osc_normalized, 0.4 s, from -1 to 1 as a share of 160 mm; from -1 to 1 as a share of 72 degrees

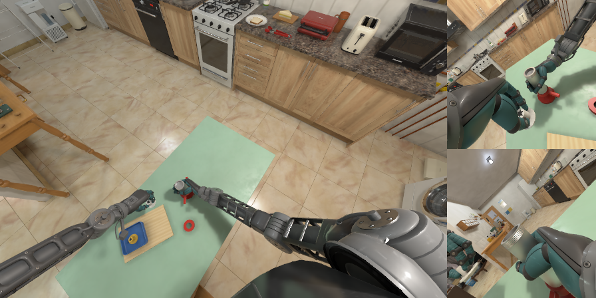R 479 112 920, 19 96 -20, 98 -19 0, 0, tips 16 41 121, 22 59 122, 4 49 122, -12 56 118. L 464 225 1002, 2 0 -100, -51 86 -1, 14, tips 16 -30 125, 25 -58 126, 6 -61 126, -10 -43 56. Base. Camera 214 -32 1740, 38 -23 -90, -51 -86 0

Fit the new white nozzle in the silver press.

[0.000, 0.000, 0.000, 0.000, 0.000, 0.000, 1.00, 0.000, 0.000, 0.000, 0.000, 0.000, 0.000, -0.002, 0.009, 0.003, 0.000, 0.000, 0.000, 0.005, -0.084, 0.116, -0.003, 0.000, -0.004, 0.99, 0.000, 0.000, 0.000, 0.000, 0.000, 0.000, 0.000, 0.000, 0.000, 0.000, 0.000, 0.000, 0.000, 0.000, 0.000]
